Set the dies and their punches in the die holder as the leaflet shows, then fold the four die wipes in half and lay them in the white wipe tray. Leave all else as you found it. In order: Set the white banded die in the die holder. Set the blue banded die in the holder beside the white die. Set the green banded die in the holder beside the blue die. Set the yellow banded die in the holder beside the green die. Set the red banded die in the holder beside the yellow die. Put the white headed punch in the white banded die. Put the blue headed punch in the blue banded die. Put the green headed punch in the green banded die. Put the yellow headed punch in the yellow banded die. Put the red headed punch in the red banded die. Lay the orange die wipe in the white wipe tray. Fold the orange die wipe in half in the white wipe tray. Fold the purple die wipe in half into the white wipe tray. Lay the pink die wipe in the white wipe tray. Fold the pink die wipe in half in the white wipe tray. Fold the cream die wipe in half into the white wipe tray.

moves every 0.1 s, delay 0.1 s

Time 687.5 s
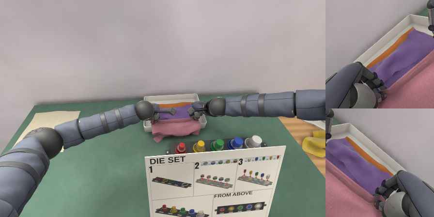C547 R542646368493600500480499598000t514543622i523556625m504556625r487555622l472557609e605555303 L494646365507600500492501400000t516457623i521444626m504445625r487446622l472444609e416592303 E500548

R500500506t501486502i498506500m500506501r500506500l500507500 L499500506t499513502i499494500m500492501r500492500l500493500
R499500506t500491501m500504500r500504500l500505500 L500500506t499507501i500496500m500496501r500497500l500495500
R498501507t500495500i500505500m500504500r500505500l501505500 L500500507501500500500t500506500i500495500m500495500r500495500l500493500
R498501508i500503500m500503500l500504500e493497505 L500500508t500502500m500498500
R499500507t500498500i500503500m500503500r500504500l500504500 L500500507t500503500i500496500m500497500r500495500l500495500e503496504
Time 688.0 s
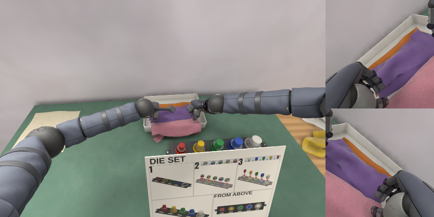C547 R541646372493600500480499598018t515530624i521563625m504563625r487564622l472566609e602554305 L493646369507600501493501400017t515469625i521437625m504437625r487437622l472435609e417592304 E500548

R500499505t500498500i500502500m500503500 L499500506m500498500
R500500503 L499500504t500502500i500498500m500498500
R500501501 L500501501l500499500
hold
hold
hold
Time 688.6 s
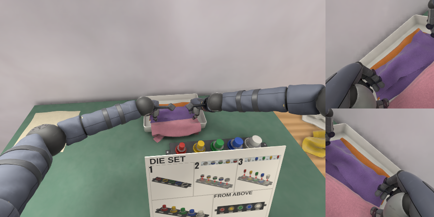C547 R541646374493600500480499598022t515528624i521565625m504566625r487566622l472568609e601554306 L493646371507600501493501400022t515472625i521434626m504435626r487434622l472432609e418591305 E500548

R500499499 L500499499
R500497498 L500498498
R500495497500499499500 L500495497
R500494495m500499500 L501493495499500501500i500501500
R501494491 L501493491
R501494488t500501500r500499500l500499500 L501494488t500499500m500501500r500501500l500501500
